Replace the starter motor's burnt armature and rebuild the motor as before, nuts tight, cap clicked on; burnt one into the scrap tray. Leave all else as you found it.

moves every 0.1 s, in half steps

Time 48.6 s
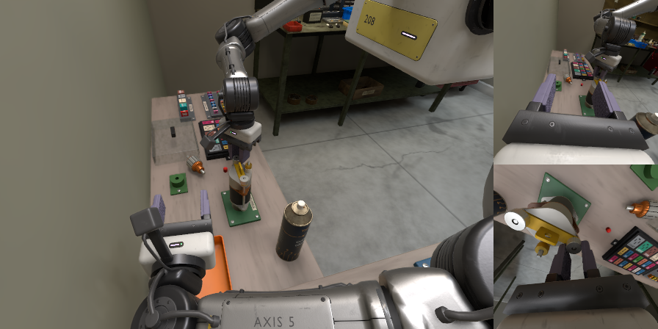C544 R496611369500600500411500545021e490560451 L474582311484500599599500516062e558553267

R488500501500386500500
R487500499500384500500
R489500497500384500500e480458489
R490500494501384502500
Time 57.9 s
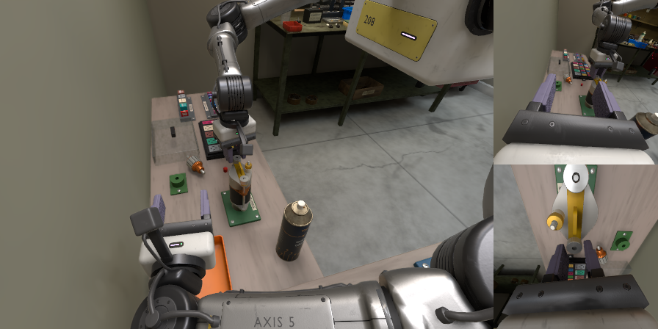C544 R494610369500600500407500463028e486551449 L474582311484500599599500516062e558553267

R513500501500616500500
R512500499500616500500
R512502497500616500500e519534501
R511502495500608500472
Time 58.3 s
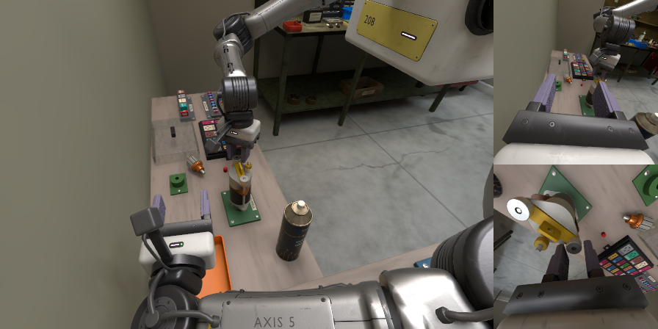C544 R496610369500600500412500548028e490559450 L474582311484500599599500516062e558553267

R505500496500570500500
R501500498500522500500
R496500501500460500500
R491500505500408500500
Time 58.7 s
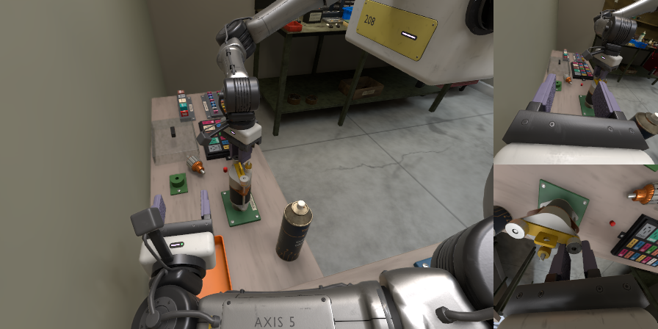C544 R497610369500600500428500569022e491561450 L474583311484500599599500516062e558553267

R487500506500386500500
R486500502500384500500e477456498
R487500499500386500500e478456494
R489500497500386500500
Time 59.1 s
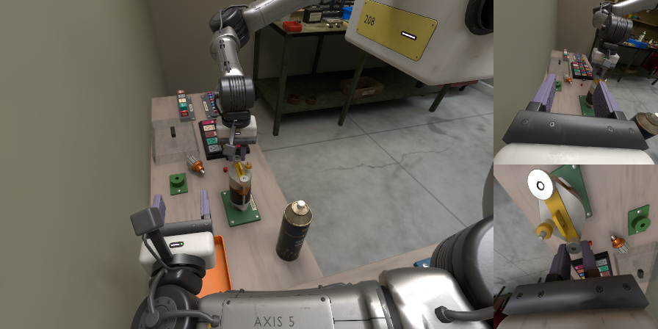C544 R494610369500600500402500481021e486552450 L474583311484500599599500516062e558553267

R490498494500384500500
R492498492500384500500
R493498490500384500500
R497498488500392500510
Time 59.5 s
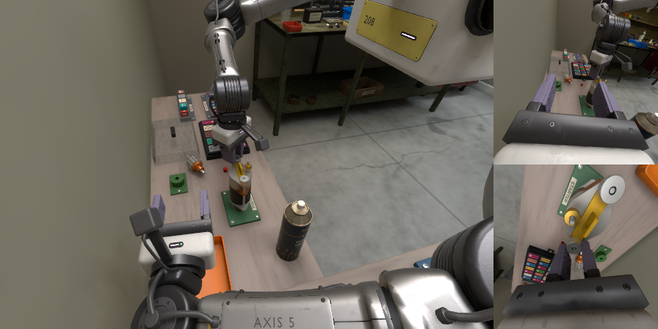C544 R492610368500600500452500412021e483545447 L474582310484500599599500516062e558553267

R500498494500430500507
R502500499500478500500
R504500505500540500500e502502506
R505498509500590500500
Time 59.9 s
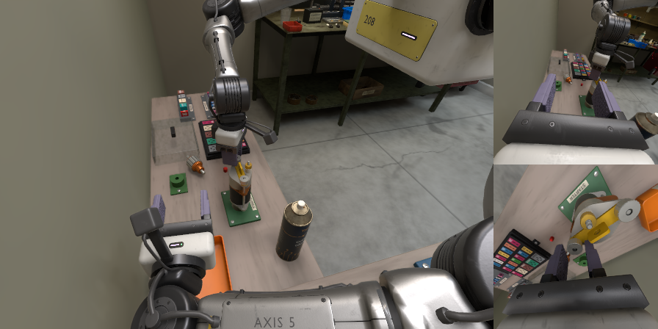C544 R492610367500600500468500405031e483544446 L474582310484500599599500516062e558553267

R505498511500612500500
R509502510500616500500
R510502507500616500500
R511500503500616500500
